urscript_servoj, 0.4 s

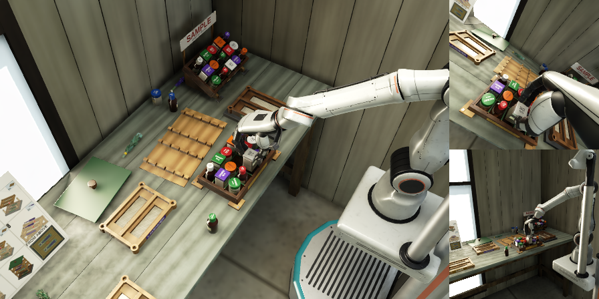R joints -20 -8 130 -35 28 35, 535 147 130, 1 2 -100, 100 0 1, 35, tips 21 38 176, 34 94 178, 9 94 178, -14 61 79, -31 59 72. Torso joints 447. Base. Camera 104 950 1288, 35 -52 -78, -84 -55 -1
servoj([-0.3428, -0.1359, 2.2642, -0.6078, 0.4943, 0.6083])
rq_move(190)
set_thumb([0.021, 0.038, 0.176])
set_index([0.034, 0.094, 0.178])
set_middle([0.009, 0.094, 0.178])
set_ring([-0.014, 0.061, 0.079])
set_little([-0.031, 0.059, 0.072])
set_torso([0.447])
set_base([0.000, 0.000, 0.0000])

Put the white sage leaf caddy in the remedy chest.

servoj([-0.3453, -0.1212, 2.2789, -0.6417, 0.4651, 0.6822])
rq_move(218)
set_thumb([0.022, 0.055, 0.172])
set_index([0.033, 0.086, 0.176])
set_middle([0.008, 0.086, 0.175])
set_ring([-0.014, 0.062, 0.079])
